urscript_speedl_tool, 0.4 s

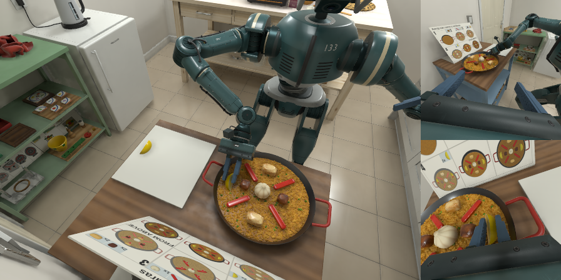R 57 617 368, -27 58 -77, -91 11 40, 21. L 572 429 452, -94 31 -10, -3 22 98, 110. Base. Camera 664, -1 76 65, 100 1 0

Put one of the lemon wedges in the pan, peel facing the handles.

speedl(in_tool([0.000, -0.001, 0.003, 0.00, 0.00, 0.00]), a=5) # right
rq_move(170) # right
speedl(in_tool([0.000, 0.000, 0.000, 0.00, 0.00, 0.00]), a=5) # left
rq_move(0) # left
set_base([0.000, 0.000, 0.000])
